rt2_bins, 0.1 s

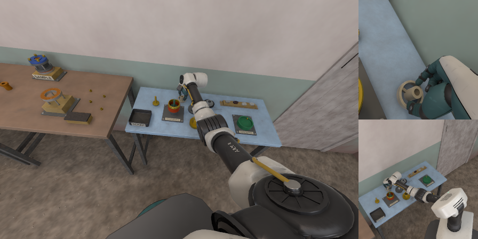R 675 -430 33, 0 0 -100, 100 1 0, 20, tips 15 23 125, 15 71 126, 6 43 74, -10 41 66, -21 39 59. Base. Head -30 45. Camera 138 -45 655, 49 -35 -80, -49 -87 8

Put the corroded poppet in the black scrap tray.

0 128 128 135 128 128 128 216 127 127 129 127 129 129 128 129 129 128 127 129 128 128 128 128 128 128 128 128
